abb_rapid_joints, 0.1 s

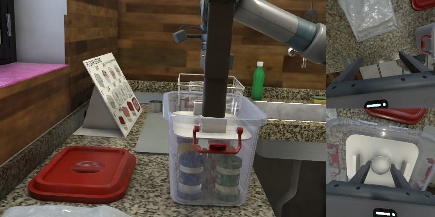R joints 113 -3 -99 93 -67 79 -96, 486 155 177, 0 0 -100, 15 -99 0, 69. L joints 148 71 -125 95 -72 109 -159, 481 556 310, 0 0 -100, 0 -100 0, 128. Torso joints 628. Base. Camera 485 1005 392, 13 -96 -23, -99 -14 4
T_ROB_R: MoveAbsJ [113.5,-3.4,-99.2,92.7,-67.0,79.0,-96.4], vmax, fine, tool0;
T_ROB_R: g_MoveTo 68.7;
T_ROB_L: MoveAbsJ [147.7,71.5,-124.7,94.8,-71.7,109.2,-158.8], vmax, fine, tool0;
T_ROB_L: g_MoveTo 128.0;
Set_torso [628.4];
Set_base [0.0,0.0,0.0];

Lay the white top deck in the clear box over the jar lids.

T_ROB_R: MoveAbsJ [111.1,-4.0,-102.3,94.3,-69.8,75.4,-95.1], vmax, fine, tool0;
T_ROB_R: g_MoveTo 58.6;
T_ROB_L: MoveAbsJ [147.8,71.6,-124.7,94.9,-71.7,109.2,-158.8], vmax, fine, tool0;
Set_base [0.0,0.2,0.0];
